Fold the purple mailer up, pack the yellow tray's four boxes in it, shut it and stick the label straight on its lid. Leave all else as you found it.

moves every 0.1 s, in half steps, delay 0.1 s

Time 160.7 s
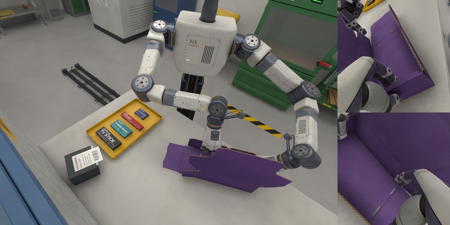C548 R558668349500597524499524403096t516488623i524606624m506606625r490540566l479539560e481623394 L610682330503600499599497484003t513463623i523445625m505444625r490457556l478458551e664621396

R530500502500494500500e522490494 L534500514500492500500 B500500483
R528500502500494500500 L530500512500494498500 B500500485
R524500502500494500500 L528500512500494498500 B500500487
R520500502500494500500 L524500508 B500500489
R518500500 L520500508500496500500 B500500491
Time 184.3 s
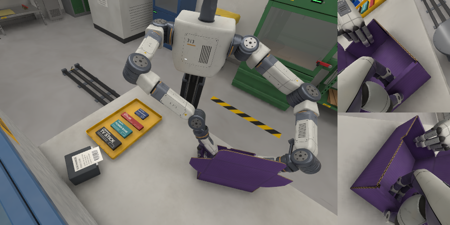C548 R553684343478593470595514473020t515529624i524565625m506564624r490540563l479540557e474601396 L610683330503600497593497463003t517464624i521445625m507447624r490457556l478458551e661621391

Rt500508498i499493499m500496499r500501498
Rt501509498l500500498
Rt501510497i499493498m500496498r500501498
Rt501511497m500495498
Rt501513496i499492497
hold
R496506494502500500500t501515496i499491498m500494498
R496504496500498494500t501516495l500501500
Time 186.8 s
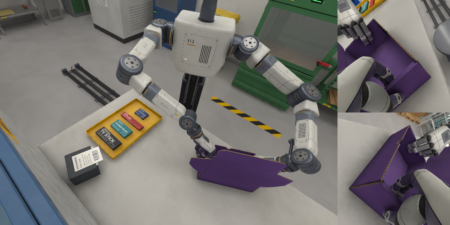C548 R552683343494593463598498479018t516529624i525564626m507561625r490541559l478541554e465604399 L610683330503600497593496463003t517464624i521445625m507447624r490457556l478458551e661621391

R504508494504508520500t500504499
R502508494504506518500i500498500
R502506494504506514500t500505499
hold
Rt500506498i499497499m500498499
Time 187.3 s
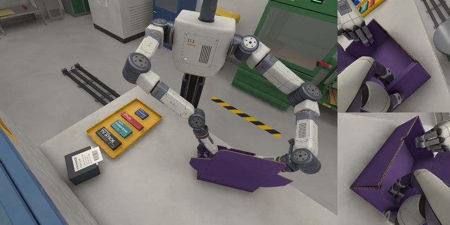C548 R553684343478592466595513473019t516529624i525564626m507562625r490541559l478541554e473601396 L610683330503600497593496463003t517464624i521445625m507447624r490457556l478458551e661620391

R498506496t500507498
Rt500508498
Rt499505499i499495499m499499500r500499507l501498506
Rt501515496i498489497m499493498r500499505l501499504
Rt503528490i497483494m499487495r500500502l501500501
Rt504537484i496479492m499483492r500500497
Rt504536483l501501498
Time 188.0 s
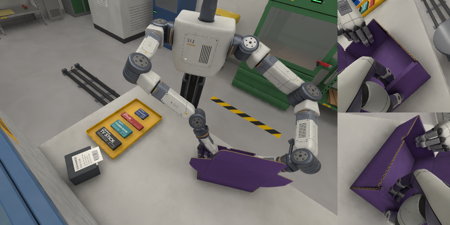C548 R553684343477592467595514473017t515530624i524562626m506561625r490540563l479540557e474600396 L610683330503600497593496463003t517464624i521445625m507447624r490457556l478458551e661620391

Rt505537483i497480492m499483492r500500497l500501498
Rt505536483m500484492r500500497l500500498
R502502496500498494500l500500498
R504500496498494488500t505532484i498487495m501488494r500501497l500501498
R504500498498492484500
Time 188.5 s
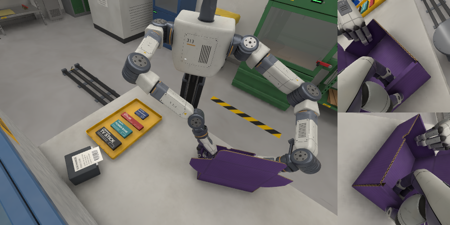C548 R551684343478592467595513473004t515536622i523555623m505555622r490540559l479540554e472601396 L610683330503600497593496463003t517464624i521445625m507447624r490457556l478458551e661620391

R504500498498492482500t504532484l500501498
R506500498498492482500
R506500498496494484500r499501499
R506500498498496490500
hold
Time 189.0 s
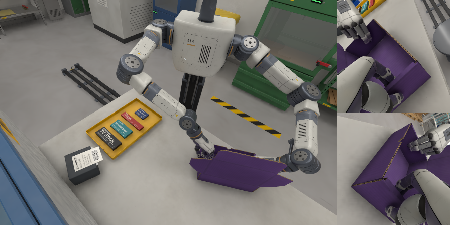C548 R551684343492593464598500478003t516537622i522555624m508555623r490541557l478542552e465604399 L610683330503600497593496463003t517464624i521445625m507447624r490457556l478458551e661620391

hold
R510506498
R510514498
R508520498
R508526498
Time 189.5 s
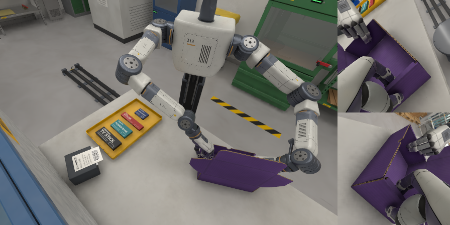C548 R551684343495593462598497479003t515537622i522555624m508555623r490542556l478542551e465605399 L610683330503600497593496463003t517464624i521445625m507447624r490457556l478458551e661620391

R508532496i498485493r500501500
R508536496
R508534498
R506532498
hold
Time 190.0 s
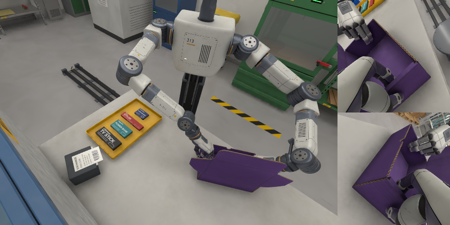C548 R551685343495592462598497479003t513536622i523554624m508554622r490543556l478542551e465607399 L610683330503600497593496463003t517464624i521445625m506447624r490457556l478458551e661620391

hold
R506530498t506528488i498489496m498492497 L502522500
R506532498t505524490i498491496m498494497
R506534496t505521492i498493497m498495498
R506536496t504520493i498494497m499495499
R504536498t504519494i499495498m500496500
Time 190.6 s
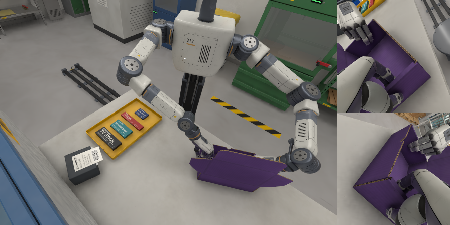C548 R552686343495592462598496479004t513534623i523553623m506554622r490543555l478542551e465607399 L610683330503600497593496463003t517464624i521445625m506447624r490457556l478458551e661620391

R504536498t504518494m500497499
R504536498t504518494i499496499r500500501
Rt504518494m500498499
Rt504517495i499497499
hold
Rt504516496m500499500
Rt503514496i500499499m499500500
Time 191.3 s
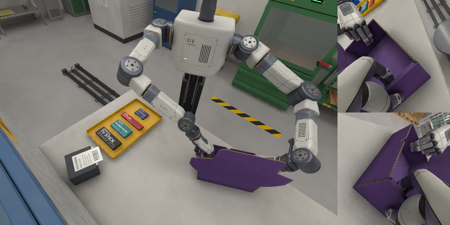C548 R552686343495592461598497479006t513533624i523553623m506553623r490543554l478542551e466608399 L610683330503600497593496463003t517464624i521445625m506447624r490457556l478458551e661620391

R502536500t503512496m500501500
R502538500t503511497
Ri500500501
R502540500t503510498m500501501
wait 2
Rt502510497
R500540500
Ri500501499
Rt502509498i500501500m500501500
Rt502507498i500502500
Rt502506499m500502501r500500503
R500542500r500500504l501500501
Rt502505499i501501501r500499505l501499502
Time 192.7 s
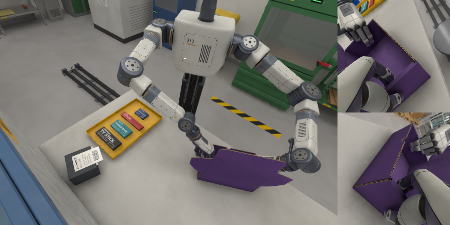C548 R552687343495592461598496480010t514530624i523555624m506557624r489543553l478542551e466608399 L610683331503600497593496463003t517464624i521445625m506447624r490457556l478458551e661620391

Rm500501500
Rr500499506l501499502
Rt501505499i500501500
hold
Rr501499507l501500501
hold
Rl501500501
Rt501505499m500501500l501500501
Rt501503500i500503501m500503501l501500502
Rt501501500i500505501m500505501r500498512l500500503
Ri500506500l500500503
Ri500504500r500499513l500500503
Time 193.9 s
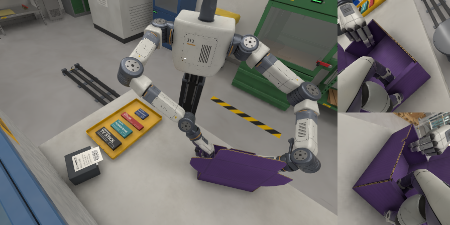C548 R553687343496592461598496480017t514528625i524560626m506561625r490541554l478540556e466608399 L611683331503600497593496463003t517464624i521445625m506447624r490457556l478458551e661620391

Rr500500513
Rt502503499r501500514
Rr501500515l501499501
R498538498508502504500t502504499r501501515
R498532498508504510500r500501516
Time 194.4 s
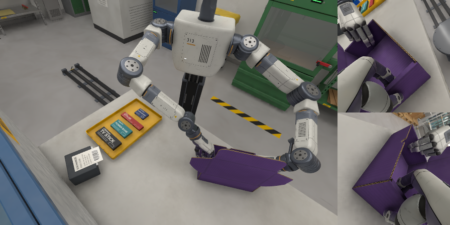C548 R553686343496592460598496480019t515529624i524563625m506563625r490540557l478540558e465609399 L610683331503600497593496463003t517464624i521445625m506447624r490457556l478458551e661620391

R502522496510506516500r499502516l500500501e526484490
R504510494510508520500r499503514e536474486
R504504492510508520500t500502500r499504514e538472485
R504498494508506516500
R504496494506504512500t499502500r500501507
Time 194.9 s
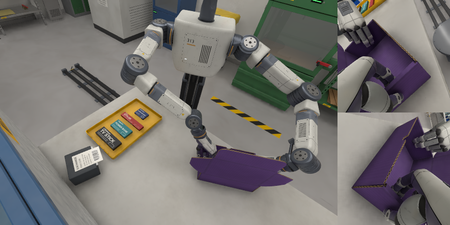C548 R552685343480592465596511474017t516531624i524563625m506563625r490542574l478539560e471603397 L610683331503600498593496463003t517464624i521445625m507447624r490457556l478458551e661620391

Rr500499497
Rr500499493
Rr500499492
Rt499501500
hold
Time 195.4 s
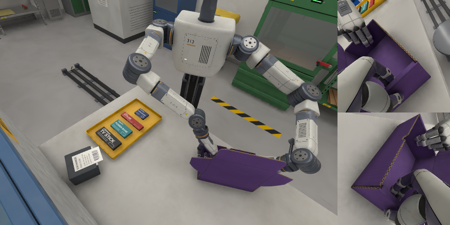C548 R552684343477592467595514473017t515531625i524563625m506563625r490541569l478539560e474601396 L610683331503600498593496463003t517464624i521445625m507447624r490457556l478458551e661620391

Rr500500498
R502504494t499502499
Rr500499498
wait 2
Rt500501500i500495500m500495500
hold
Ri500494500m500495500
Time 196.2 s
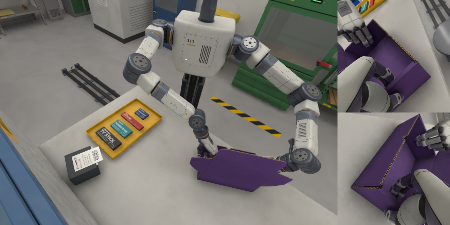C548 R552684343477592467595514473016t515530624i524561626m506560625r490540566l478539560e474601396 L610683331503600498593496463003t517464624i521445625m507447624r490457556l478458551e661620391

Rt500501500i500494500m500495500
Ri500494500m500495500
Ri500494500m500495500
Rt500503500i500498500m500499500
Rt501517495i498493497m500495497r500500498l501500499
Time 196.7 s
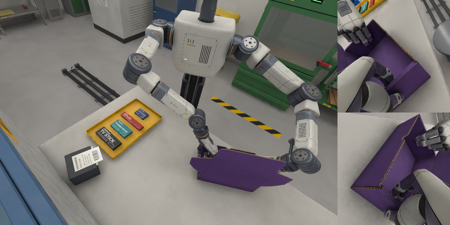C548 R552684343477592467595514473009t515530625i524553626m506554625r490540566l478539560e474601396 L610683331503600498593496463003t517464624i521445625m507447624r490457556l478458551e661620391

Rt503531488i496487493m499489493r500500497l501500497
Rt505539480i495482490m498484489
Rt505537482m498485491r500500497l501500497
Rt505537482i496481491m498484491r500500497
Rt504537481i494482491l501500498
R500502498500498494500r500500497l500500498
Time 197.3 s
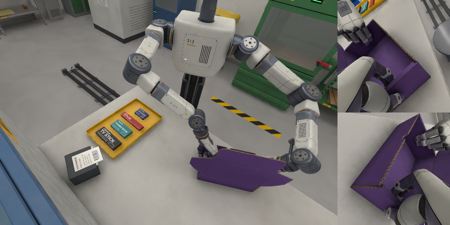C548 R552684343477592467595514473004t516533624i525551625m508552624r490540562l479540556e474601396 L610683331503600498593496463003t517464624i521445625m507447624r490457556l478458551e661620391

R500502498498496488500
R500502498498494484500r500501497l500500498
R500500498498492484500
R500500498496492484500r500501498l500501498
R500500498496494486500
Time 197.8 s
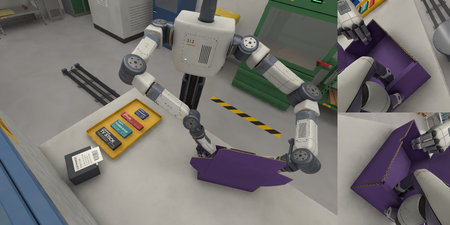C548 R552684343488593464597504477003t515534624i524552625m507552625r490540558l479540553e468603398 L610683331503600498593496463003t517464624i521445625m507447624r490457556l478458551e661620391

R502502498500496490500
Rt505536482i495481490m498483489r500501499l500501499
R504502496500500500500
hold
Rr499501499
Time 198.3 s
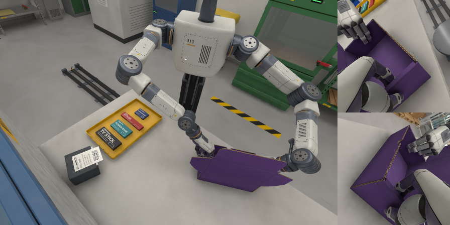C548 R552684343495593462598497479003t515534624i524552625m506553625r490541557l478541551e465605399 L610683331503600498593496463003t517464624i521445625m507447624r490457556l478458551e661620391

hold
R504508496
R504516496
R504520496
R502524496
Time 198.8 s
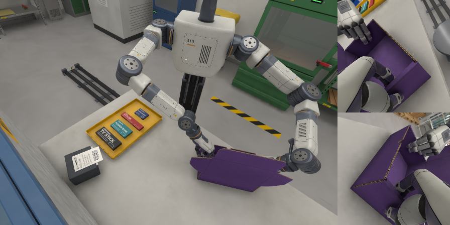C548 R552684343495592462598497479003t514534624i524552625m505552625r490542556l478542551e465606399 L610683331503600497593496463003t517464624i521445625m507447624r490457556l478458551e661620391

R502532496
R502536496
R502536496
hold
Rt506538481i496483492m499485492r500501500
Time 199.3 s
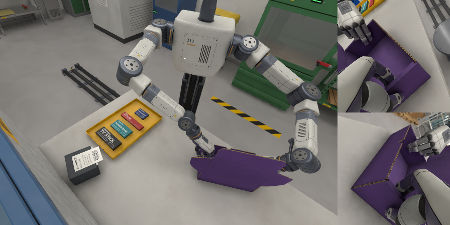C548 R552685343496592461598496479003t513533624i523550624m505551623r490542556l478542551e465607399 L610683331503600497593496463003t517464624i521445625m507447624r490457556l478458551e661620391

hold
Rt506536484i496485493m499487493
R500534496t506532487i498487494m498489494
R500536496t505528489i497489495m498491495
Rt504527490i495491496m498492496
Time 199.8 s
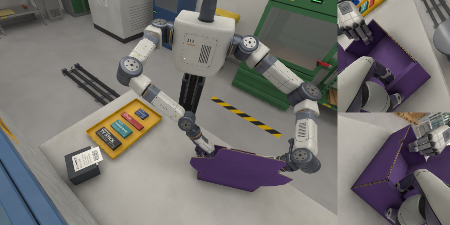C548 R552685343495592461598496479003t513532624i526549624m508550623r490543556l478542551e465608399 L610683331503600497593496463003t517464624i521445625m507447624r490457556l478458551e661620391

R498534496t505525491i496492496m498493497
R500532494t506524492m500493497
R498534496t506523493
Rt506522493i497493497m500494498
hold
Rt505522493
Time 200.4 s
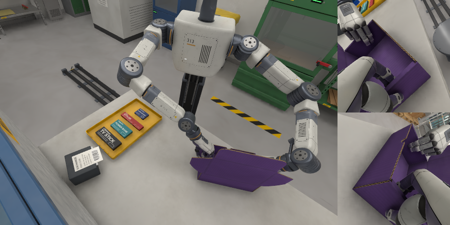C548 R553686343496592461598496479004t512531624i524550624m506550623r490543555l478542551e465609399 L611683331503600497593496463003t517464624i521445625m507447624r490457556l478458551e661620391

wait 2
R498534496t505519495i499494498m499495498
R498536496t505517495i499495498m499496498
R498538496t505516496m500497499
Rt504515496i499496499
R498540498m500498499
R498542498t504515496i499497499
Rt504514496
hold
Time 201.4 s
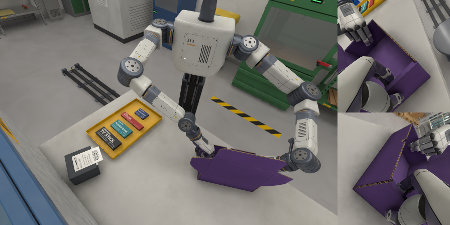C548 R553687343495592461598496480005t512530625i523550625m506550624r489543554l478541551e466609399 L611683331503600497593496463003t517464624i521445625m507447624r490457556l478458551e661620391

hold
Rt504513497i500498499m500499500
R496542498t503512497i500499499
Rt503511498m500501500
Rt503510498r500500503l501500501
Ri500499500r500499504l501500502
Rt503510498r500499505l501499502
Rt503509498i501500500l501499502
Rm500500501r501499506
hold
Ri499500500l501500501
Rt502507499i499500500r500499504
Rt501502500i500499500r500500502l500500501
Rt500499500i501501500m500501500r500500501l500500499
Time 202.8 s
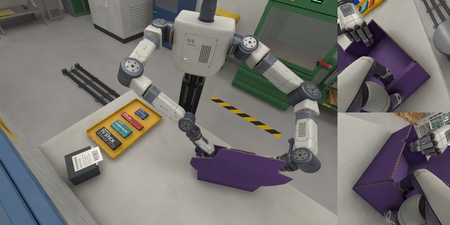C548 R553687343495592460598496480007t513529625i523551625m506551625r490542553l478540553e466609399 L611683331503600497593496463003t517464624i521445625m507447624r490457556l478458551e661620391

Rt500497500i501503500m500504500
R494542500t500496499i501506500m500506500
Rt501499499i500511500m500510500r501499507l501499502
Rt502501499i500509501r501498513l501498503
Rt502502500i500507501m500505501l501499505
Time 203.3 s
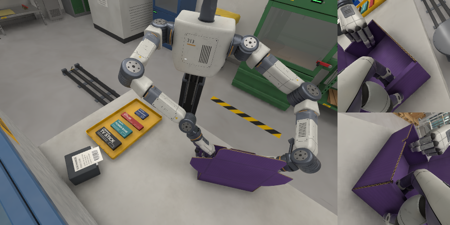C548 R554687342496592461598496480016t513524625i524554624m506556624r489542551l478540552e466609399 L611683331503600497593496463003t517464624i521445625m507447624r490457556l478458551e661620391

Rt502503500i500503501m500502501r501499517l501500504
hold
R492540496r500500516l501500502
R492536496508504508500t501502500r500501516
R494528494508506514500r500502517l500500501
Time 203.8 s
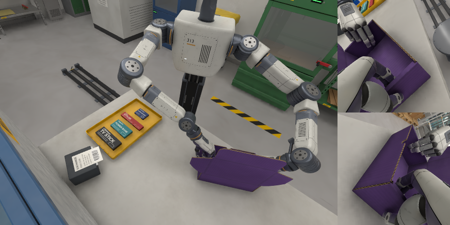C548 R553686343496592460598496480022t515526624i524563626m506563625r490540557l478539558e466609399 L611683331503600497593496463003t517464624i521445625m506447624r490457556l478458551e661620391

R496516492510508518500r500502516
R498506492510508520500t500504500r500503516
R500500492510508520500t499503500r499504516e534470488
R500496492506506516500r499504512e530472490
R500492494502504508500r500498496
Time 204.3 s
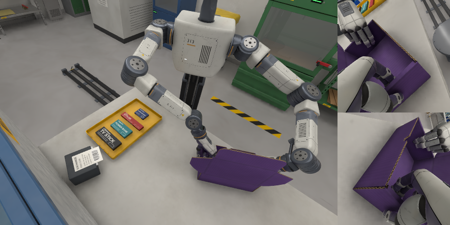C548 R552686343481592466596511474019t516529624i524563626m506563625r490542576l478539559e471604397 L611683331503600498593497462003t518464624i521445625m507447624r490457556l478458551e661620391

Rr500497488
Rt500501500r500497487
Rr500499493
Rt500505500i500494500m500495500
Rt500506500
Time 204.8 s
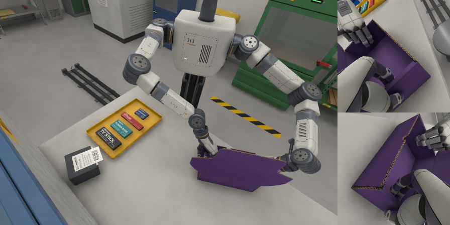C548 R552684343477591467595514473018t515530625i524563626m506563625r490540567l478539559e473602396 L611683331503600498593496462003t518464624i521445625m507447624r490457556l478458551e661619391

Rt500501500i499494500m500495500
Ri499494500m500495500
Ri500494500m500495500
Ri500494500m500495500
Rt501509497i499496498m500497498
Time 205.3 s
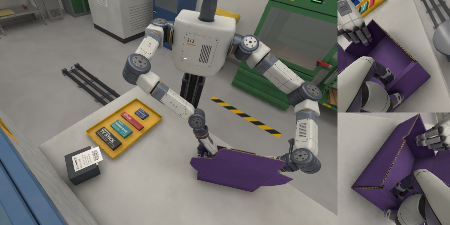C548 R552684343477591467595514473009t515531625i524554626m506555626r490540566l478539559e473602396 L611683331503600498593496462003t518464624i521445625m507447624r490457556l478458551e661619391

Rt502525492i497490495m499492495r500500497l501500498
Rt504537483i496484492m499486491
Rt505539480i496482490m499484490r500500497l501501497
Ri494481491m500483490r500500497
Rr500500497l501501498
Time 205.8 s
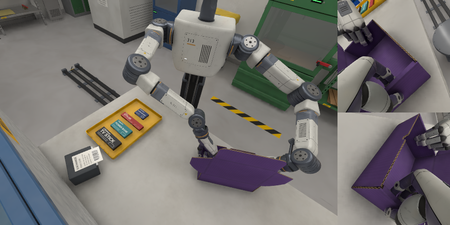C548 R552684343477591467595514473004t515534624i526552625m502553624r490540564l479539557e473602396 L611683331503600498593496462003t518464624i521445625m507447624r490457556l478458551e661619391

Rt505537481i495481491r500500497l500500498
R502502496500498494500i495480490m499484491r500500497l500500498
R502502496500494488500
R500502496498492486500r500501497l500501498
R500500496496494484500
